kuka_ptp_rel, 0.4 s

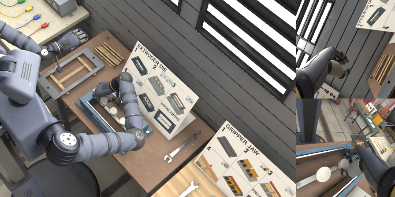R joints 57 17 -76 83 94 -78 -75, 424 39 923, 0 -1 -100, -68 73 -1, 32, tips 14 22 125, 24 70 126, 7 70 126, -10 40 65, -21 39 59. L joints 61 78 -102 128 -47 -56 91, 517 319 1053, 79 21 -58, -60 43 -67, 20, tips 15 -29 124, 21 -64 125, 4 -64 125, -12 -65 121, -28 -66 109. Torso joints 799. Base. Camera -118 -780 2677, 36 34 -87, 76 -65 6

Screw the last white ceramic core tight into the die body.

R: PTP_REL {A1 -7.65, A2 9.41, A3 2.33, A4 18.97, A5 -28.00, A6 18.11, A7 53.18}
R: GRIP(15.7)
R: SET_thumb({thumb_x 0.0, thumb_y 5.4, thumb_z -2.1})
R: SET_index({index_x -0.8, index_y -3.7, index_z -1.3})
R: SET_middle({middle_x -0.8, middle_y -4.5, middle_z -1.4})
R: SET_ring({ring_x 0.0, ring_y 0.0, ring_z -2.6})
R: SET_little({little_x 1.0, little_y 0.1, little_z -3.1})
L: PTP_REL {A1 0.00, A2 0.06, A3 0.00, A4 -0.07, A5 -0.06, A6 0.10, A7 0.14}
L: GRIP(19.8)
